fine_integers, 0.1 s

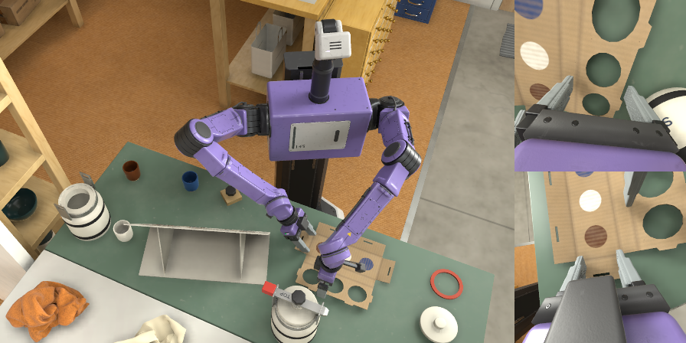R 418 -57 23, 25 52 -82, 90 -44 0, 58. L 567 -18 34, 0 1 -100, 90 -44 -1, 94. Base. Camera 1181 -272 1485, -59 3 -81, 6 100 0
41790,-5726,2270,-23146,-14385,-7277,5795,56694,-1780,3356,-26648,-16519,1,9400,0,0,0

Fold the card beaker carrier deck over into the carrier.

41803,-5729,1109,-23147,-14383,-7276,5795,56595,-1682,2656,-26698,-16610,20,9400,0,-1,-1
